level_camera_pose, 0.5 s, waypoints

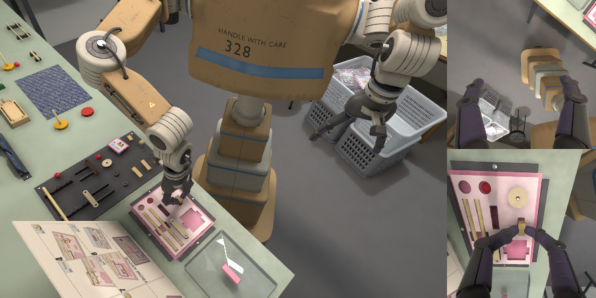R -75 724 368, 0 100 0, 71 0 71, 7, tips 0 -12 146, 0 12 146. L 324 468 396, 0 100 0, -98 0 18, 126, tips 0 75 146, 0 -74 147. Base. Camera 757, 6 79 61, 100 -8 0
R481681342500600500571500571007t500500500i500500500 L581617349500600500402500518126t500500500i500500500 B500500500

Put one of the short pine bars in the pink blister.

R481683342501600500571500571000t500508497i500488495
